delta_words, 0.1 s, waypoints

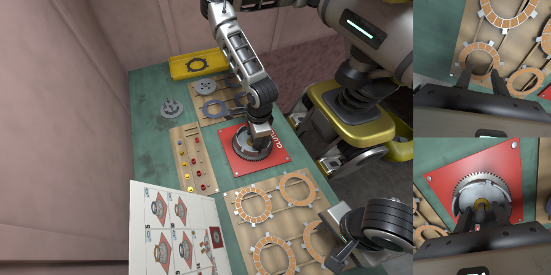R 107 558 349, 0 100 0, -18 0 98, 46. L 251 551 47, 0 100 0, -42 0 91, 42. Base. Camera 599, -8 84 54, 100 9 0

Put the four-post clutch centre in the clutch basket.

R left 2 up 24 cw 1 L right 0 tipaway 0 B500500500
